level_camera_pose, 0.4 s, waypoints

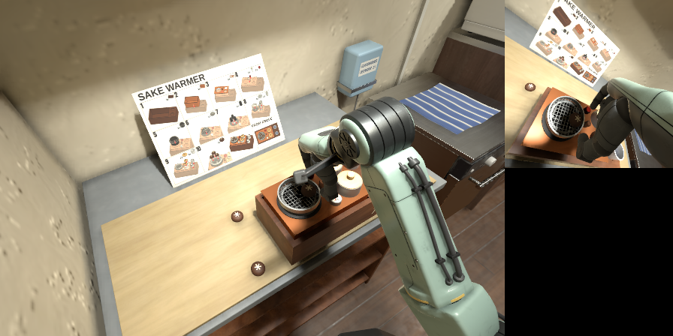R 109 456 395, 9 100 4, -26 -1 97, 38, tips 19 17 139, 20 96 140, 8 52 89, -13 48 79. Base. Camera 651, -5 72 69, 100 7 0
R527614349509600504474499597038t500500500i500500500m500500500r500500500 B500500500

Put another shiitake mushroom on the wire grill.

R530614346500600499474500597041t499498504i500503505
